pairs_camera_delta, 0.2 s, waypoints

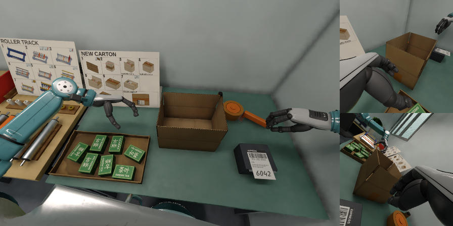R 365 51 489, -37 39 84, -79 -61 -6, 6, tips 15 37 124, 21 57 126, 4 58 125. L -170 25 542, 51 83 23, -66 55 -52, 70, tips 15 -4 124, 21 -89 126, 4 -89 125. Base. Head 12 52. Camera 624, 0 -62 -79

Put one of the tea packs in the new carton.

R: grip=+1 thumb thumb_x=+0 thumb_y=-1 thumb_z=+0 index index_x=+0 index_y=+1 index_z=-1 middle middle_x=+0 middle_y=+0 middle_z=-1 | L: position x=-19 y=+18 z=+9 rotation rx=+12.6 ry=+3.1 rz=+11.9 grip=-1 thumb thumb_x=+0 thumb_y=+0 thumb_z=+0 index index_x=+0 index_y=+0 index_z=+0 middle middle_x=+0 middle_y=+0 middle_z=+0 | base forward=+0 left=+0 turn_left=+0.0 | head pan=-0.1 tilt=-0.1
